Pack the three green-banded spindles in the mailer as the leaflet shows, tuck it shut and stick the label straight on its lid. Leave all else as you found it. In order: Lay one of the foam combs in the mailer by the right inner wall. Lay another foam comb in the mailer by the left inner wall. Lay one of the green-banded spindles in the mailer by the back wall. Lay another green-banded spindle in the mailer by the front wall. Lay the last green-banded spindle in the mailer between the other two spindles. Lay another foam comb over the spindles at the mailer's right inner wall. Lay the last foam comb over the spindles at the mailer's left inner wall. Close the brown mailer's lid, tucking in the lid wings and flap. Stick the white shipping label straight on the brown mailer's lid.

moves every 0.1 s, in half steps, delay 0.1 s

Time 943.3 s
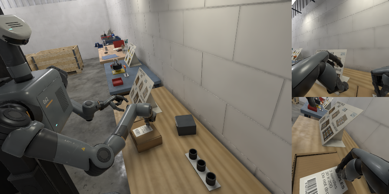C528 R486658453484598508542500591000t512546621i523545623m506545564r486542557e444610347 L448632473578563503464549421031t517486624i526421625m506456575r487460567e325597491

R501434430t501472503i503529503m500499510r500498507
R499436409t502474503i503530502r500499506
R500442403t503479500i502521500m500500505r500499505
R501450412i501509499m500500502r500499504
R503458426
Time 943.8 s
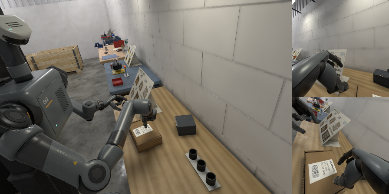C528 R486641432485598508542499591027t515518624i526577625m506544574r487540565e445608329 L448631472578563503464549421031t517486624i526421625m506456575r487460567e325597491

R501468444r500500501e499482452
R500478464
R499490481
hold
hold
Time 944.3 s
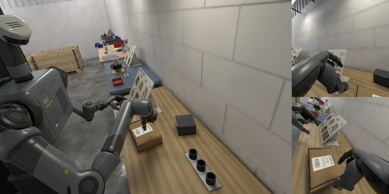C528 R487634422484598508542499591031t517514623i526579625m506544574r487540567e444605317 L448632472578563503464549421031t517486624i526421625m506456575r487460567e325597491

hold
hold
hold
hold
hold
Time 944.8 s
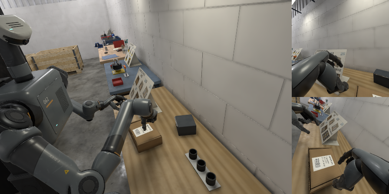C528 R487634422484598508542500591031t517514623i526579625m506544574r487540567e444605317 L448632473578563504464549421031t517486624i526421625m506456575r487460567e325597491

hold
hold
hold
hold
hold
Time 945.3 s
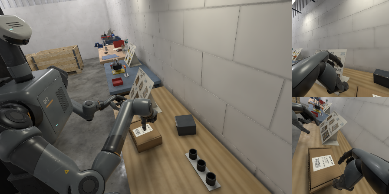C528 R487635422484598508542500591031t517514623i526579625m506544574r487540567e444605317 L448632473578563504464549421031t517486624i526421625m506456575r487460567e325597491

done
